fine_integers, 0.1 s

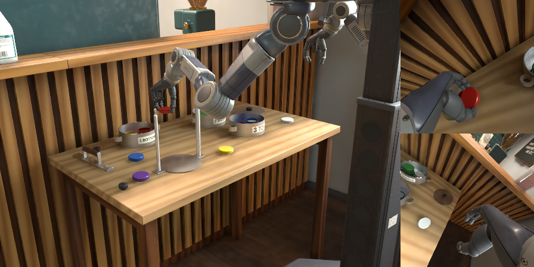R 400 -319 256, 0 0 -100, 100 0 0, 53, tips 15 13 124, 24 81 125, 6 81 125, -10 40 66, -22 39 59. L 614 287 120, 0 0 -100, -98 -21 0, 48, tips 15 -16 124, 24 -78 125, 7 -79 125, -10 -43 56, -22 -42 51. Base. Camera -715 1108 579, 76 -56 -34, -60 -80 -2
40019,-31886,25571,-22198,-22211,18,5307,1538,1273,12436,2395,8076,12547,611,8083,12529,-990,3997,6619,-2173,3912,5932,61435,28748,11951,-24378,19764,49,4791,1543,-1566,12425,2411,-7844,12539,656,-7870,12534,-985,-4326,5569,-2203,-4199,5056,0,0,0

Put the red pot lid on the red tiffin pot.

40366,-31481,25558,-22188,-22211,88,5275,1534,1290,12434,2393,8092,12548,604,8044,12526,-992,4004,6628,-2156,3908,5936,61738,29104,11650,-24410,19786,71,3293,1660,-2975,12220,2344,-6984,12449,637,-7200,12409,-996,-4348,5559,-2168,-4201,5048,1941,2165,-458
